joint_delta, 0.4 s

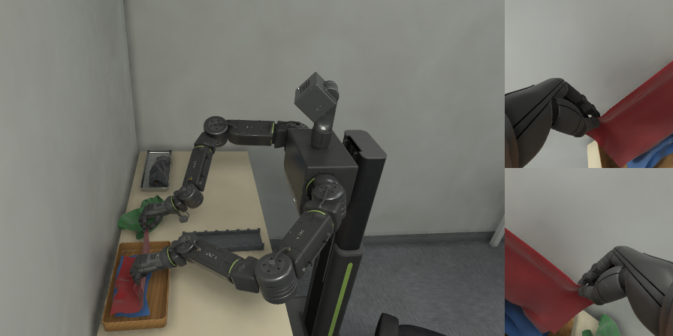R joints 92 13 -115 89 26 -64 106, 634 11 165, 39 2 -92, 92 0 39, 0, tips 12 32 104, 19 41 105, 4 41 105, -11 38 102, -23 40 92. L joints 77 54 -96 102 18 -46 83, 633 226 164, 39 -5 -92, -92 0 -39, 0, tips 13 -33 104, 19 -42 105, 3 -40 105, -11 -38 102, -23 -40 92. Torso joints 734. Base. Camera 470 1068 1069, -16 -84 -52, -99 14 7

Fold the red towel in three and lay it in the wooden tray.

R474507493539467466528500t504526488i497483492m500494496r500501500l500500500 L463520500538454485530500t503474487i496516492m501507496r500500500l500500500 B500500500
